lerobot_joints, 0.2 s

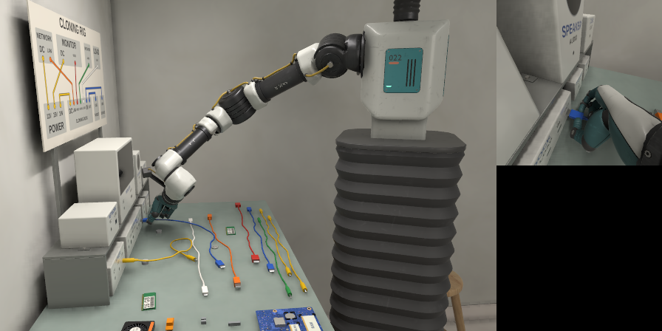R joints -25 65 62 -154 68 -19, 120 -741 23, 21 -48 -85, -90 -44 3, 4, tips 19 33 106, 19 59 108, 7 45 62, -10 44 55, -22 42 50. Torso joints 446. Base. Camera 1161 -30 470, -92 -33 -21, -33 94 0
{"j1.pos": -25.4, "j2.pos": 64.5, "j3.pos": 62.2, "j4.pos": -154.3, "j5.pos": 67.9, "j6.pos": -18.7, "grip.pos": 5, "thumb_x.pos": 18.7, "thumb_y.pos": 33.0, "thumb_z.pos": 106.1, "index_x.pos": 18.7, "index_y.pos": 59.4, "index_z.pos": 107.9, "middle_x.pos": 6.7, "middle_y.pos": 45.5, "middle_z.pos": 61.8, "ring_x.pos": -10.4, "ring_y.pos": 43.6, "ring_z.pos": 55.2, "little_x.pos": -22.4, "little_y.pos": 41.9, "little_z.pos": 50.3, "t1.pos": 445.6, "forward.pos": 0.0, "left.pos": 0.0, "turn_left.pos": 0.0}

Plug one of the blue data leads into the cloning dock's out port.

{"j1.pos": -24.9, "j2.pos": 64.4, "j3.pos": 61.7, "j4.pos": -154.5, "j5.pos": 67.8, "j6.pos": -19.2, "grip.pos": 0, "thumb_x.pos": 18.7, "thumb_y.pos": 44.0, "thumb_z.pos": 100.1, "index_x.pos": 20.7, "index_y.pos": 46.4, "index_z.pos": 99.9, "middle_x.pos": 6.6, "middle_y.pos": 44.7, "middle_z.pos": 62.7, "ring_x.pos": -10.2, "ring_y.pos": 43.7, "ring_z.pos": 55.5, "little_x.pos": -22.3, "little_y.pos": 41.9, "little_z.pos": 51.1, "t1.pos": 445.5, "forward.pos": 0.0, "left.pos": 0.0, "turn_left.pos": 0.0}
